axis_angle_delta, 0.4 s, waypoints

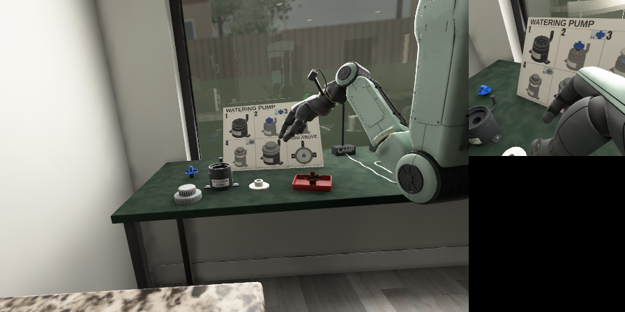R 481 -165 953, 44 47 -77, 73 -69 0, 16, tips 20 32 149, 20 81 150, 8 52 89, -13 48 79. Base. Camera 83 564 1104, 63 -73 -25, -77 -63 -9

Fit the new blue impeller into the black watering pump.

position: 8.6 1.8 3.3; rotation: 0.52 -0.62 -0.59 0.9; gripper: 1.6; thumb: 0.0 0.0 0.0; index: 0.0 -0.1 0.0; middle: 0.0 0.0 0.0; ring: 0.0 0.0 0.0
base: 0.0 0.0 0.0
